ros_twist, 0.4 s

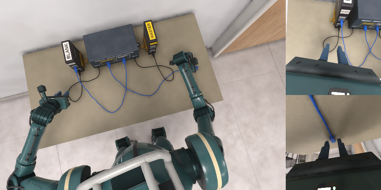R 464 -426 25, -8 -57 -82, 99 -13 -1, 27. L 461 290 187, 54 -12 -83, -22 -98 0, 26. Base. Camera 216 -47 1054, 16 -4 -99, -26 -97 -1

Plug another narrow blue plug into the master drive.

right_twist: {linear: {x: 0.000, y: -0.001, z: -0.020}, angular: {x: 0.00, y: 0.00, z: 0.00}}
right_gripper: {position: 0.027}
left_twist: {linear: {x: 0.000, y: 0.000, z: 0.000}, angular: {x: 0.00, y: 0.00, z: 0.00}}
left_gripper: {position: 0.026}
cmd_vel: {linear: {x: 0.000, y: 0.000}, angular: {z: 0.000}}
